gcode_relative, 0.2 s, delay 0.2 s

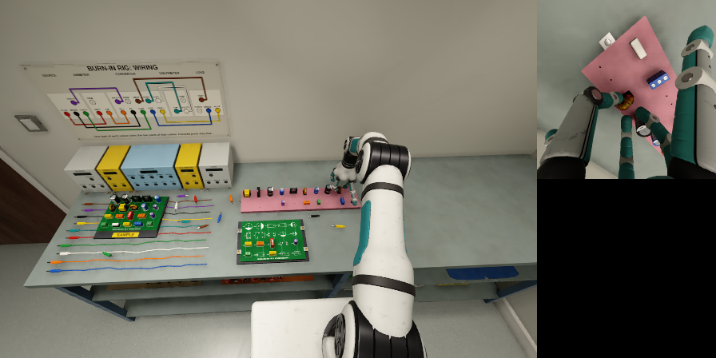R 717 -189 58, 0 0 -100, 0 100 0, 29, tips 0 -23 147, 110 -36 132, 13 18 147, -13 18 147, -112 -36 130. Base. Camera 22 182 921, 66 -3 -75, -4 -100 0

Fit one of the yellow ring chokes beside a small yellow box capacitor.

G91 G1 X-0.1 Y0.5 Z-4.2 A0.0 B0.0 C0.0 S19.0
M100 (thumb) 0.0 3.0 0.0
M100 (middle) -2.4 -3.8 -0.2
M100 (ring) 2.0 -2.0 0.0
